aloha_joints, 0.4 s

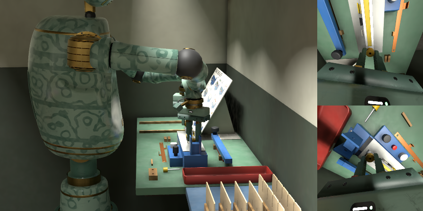R joints 90 9 -110 93 -120 82 8, 411 3 923, 0 0 -100, -81 59 0, 24. L joints 46 46 -54 111 101 -122 -13, 412 239 925, 0 1 -100, -95 30 0, 22. Torso joints 392. Base. Camera 208 -1719 1425, 4 98 -21, 100 -5 -1
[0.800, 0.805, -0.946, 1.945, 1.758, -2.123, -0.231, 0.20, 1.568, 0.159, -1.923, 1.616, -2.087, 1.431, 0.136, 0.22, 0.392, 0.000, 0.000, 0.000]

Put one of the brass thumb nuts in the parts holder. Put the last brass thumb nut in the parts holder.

[0.858, 0.829, -1.020, 1.951, 1.766, -2.079, 0.747, 0.15, 1.654, 0.136, -2.022, 1.631, -1.962, 1.314, -0.788, 0.14, 0.392, 0.000, 0.000, 0.000]
